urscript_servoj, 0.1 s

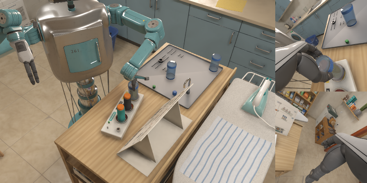R joints 107 53 -51 109 81 -111 49, 442 -274 443, 0 0 -100, 100 0 0, 96, tips 15 -12 123, 21 106 124, 4 106 125. L joints 101 26 -109 88 118 -104 -143, 401 189 137, 1 1 -100, 92 -38 0, 50, tips 20 -15 124, 23 -80 125, 5 -79 125. Torso joints 366. Base. Camera 1342 -221 1142, -63 29 -72, 43 90 0
servoj([1.8603, 0.9185, -0.8958, 1.8957, 1.4097, -1.9448, 0.8554]) # right
rq_move(0) # right
set_thumb([0.015, -0.012, 0.123]) # right
set_index([0.021, 0.106, 0.124]) # right
set_middle([0.004, 0.106, 0.125]) # right
servoj([1.7597, 0.4623, -1.9045, 1.5388, 2.0542, -1.8169, -2.4933]) # left
rq_move(123) # left
set_thumb([0.020, -0.015, 0.124]) # left
set_index([0.023, -0.080, 0.125]) # left
set_middle([0.005, -0.079, 0.125]) # left
set_torso([0.366])
set_base([0.000, 0.000, 0.0000])

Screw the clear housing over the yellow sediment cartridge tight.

servoj([1.8593, 0.9214, -0.8946, 1.8967, 1.4108, -1.9441, 0.8543]) # right
servoj([1.7540, 0.4731, -1.8954, 1.5310, 2.0720, -1.8085, -2.4484]) # left
rq_move(162) # left
set_thumb([0.011, -0.038, 0.119]) # left
set_index([0.023, -0.067, 0.123]) # left
set_middle([0.006, -0.066, 0.122]) # left
set_base([0.000, 0.000, 0.0001])
